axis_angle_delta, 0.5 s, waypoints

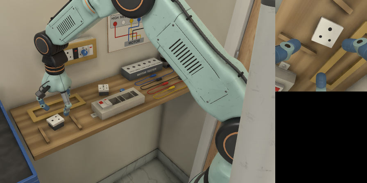R 567 65 932, 7 -1 -100, 99 -15 7, 68, tips 0 -42 147, 37 21 146, -36 21 147. Base. Camera -56 456 1470, 49 -67 -56, -79 -61 5

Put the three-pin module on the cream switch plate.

position: 0.9 2.1 -2.9; rotation: -0.03 0.68 0.73 6.0; gripper: 6.8; thumb: 0.0 0.0 0.0; index: 0.0 0.0 0.0; middle: 0.0 0.0 0.0
base: 0.0 0.0 0.0
